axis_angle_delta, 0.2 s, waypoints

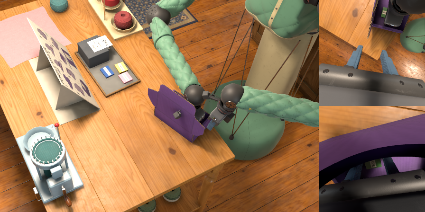R 689 139 18, 0 0 -100, 22 -98 0, 48. L 708 281 213, 7 -17 -98, -98 -22 -4, 45. Base. Camera 1531 851 1641, -40 -43 -81, -79 61 6

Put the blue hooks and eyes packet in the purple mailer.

right position: 0.0 0.1 2.3; rotation: 0.61 -0.78 -0.15 0.1; gripper: 5.3
left position: 0.0 0.0 0.0
base: 0.0 0.0 0.0
